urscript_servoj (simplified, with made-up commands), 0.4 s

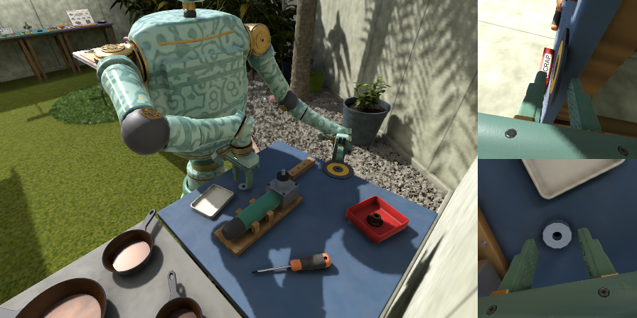R joints 88 13 -113 114 95 -84 34, 316 -20 38, 0 1 -100, -99 -11 0, 48. L joints 10 29 14 52 154 -108 11, 428 358 2, 52 -85 0, 0 -1 -100, 26. Torso joints 348. Base. Camera 832 -388 585, -67 46 -58, 60 80 -5
right: servoj([1.5272, 0.2321, -1.9790, 1.9972, 1.6568, -1.4639, 0.5966])
right: rq_move(144)
left: servoj([0.1775, 0.4983, 0.2388, 0.9103, 2.6952, -1.8805, 0.1942])
left: rq_move(196)
set_torso([0.348])
set_base([0.000, 0.000, 0.0000])

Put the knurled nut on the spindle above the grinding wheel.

right: servoj([1.5296, 0.2322, -1.9782, 1.9995, 1.6586, -1.4649, 0.5983])
left: servoj([0.1806, 0.4810, 0.2616, 0.9239, 2.6676, -1.8810, 0.2081])
set_base([0.000, 0.000, -0.0004])
